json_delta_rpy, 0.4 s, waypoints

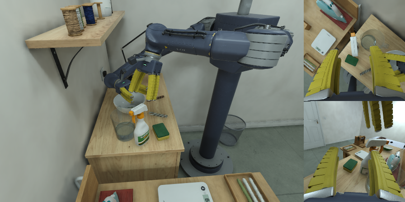R 679 67 195, -41 91 -1, 91 41 -1, 85. L 709 187 270, 38 19 -90, 43 -90 0, 82. Camera 884 729 625, -31 -77 -56, -92 39 -2

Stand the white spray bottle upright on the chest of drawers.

{"right": {"position": {"x": 0.0, "y": 0.1, "z": 0.0}, "grip": 0.76}, "left": {"position": {"x": -5.7, "y": -2.7, "z": 22.8}, "rotation": {"roll": 0.1, "pitch": -0.2, "yaw": 0.0}, "grip": 0.77}}
